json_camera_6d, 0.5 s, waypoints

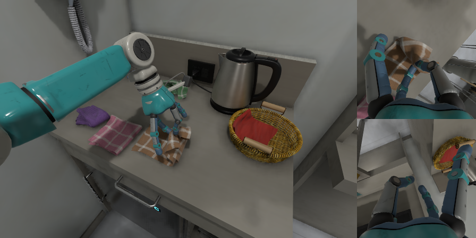R 364 94 215, 14 24 96, -6 -97 25, 16, tips 0 -15 123, 91 0 113, 0 14 123, -96 0 108. L -15 32 458, 38 80 47, 82 -6 -57, 0, tips 0 6 123, 75 0 122, 0 -8 123, -75 0 122. Base. Head 13 41. Camera 531, 0 -75 -66
{"right": {"position": [0.364, 0.094, 0.215], "rotation": [-0.989, 0.090, 0.117, -0.059, -0.968, 0.245], "gripper": 0.016, "thumb": [0.000, -0.015, 0.123], "index": [0.091, 0.000, 0.113], "middle": [0.000, 0.014, 0.123], "ring": [-0.096, 0.000, 0.108]}, "left": {"position": [-0.015, 0.032, 0.458], "rotation": [0.423, -0.600, 0.679, 0.822, -0.060, -0.566], "gripper": 0.000, "thumb": [0.000, 0.006, 0.123], "index": [0.075, 0.000, 0.122], "middle": [0.000, -0.008, 0.123], "ring": [-0.075, 0.000, 0.122]}, "base": [0.000, 0.000, 0.000], "head": [0.218, 0.721]}

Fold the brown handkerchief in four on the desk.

{"right": {"position": [0.364, 0.094, 0.215], "rotation": [-0.989, 0.090, 0.117, -0.059, -0.968, 0.245], "gripper": 0.016, "thumb": [0.000, -0.016, 0.123], "index": [0.095, 0.000, 0.109], "middle": [0.000, 0.015, 0.123], "ring": [-0.097, 0.000, 0.108]}, "left": {"position": [-0.039, 0.036, 0.475], "rotation": [0.424, -0.596, 0.682, 0.758, -0.179, -0.627], "gripper": 0.000, "thumb": [0.000, -0.003, 0.119], "index": [0.075, 0.000, 0.122], "middle": [0.000, 0.004, 0.116], "ring": [-0.076, 0.000, 0.121]}, "base": [0.000, 0.000, 0.000], "head": [0.221, 0.722]}
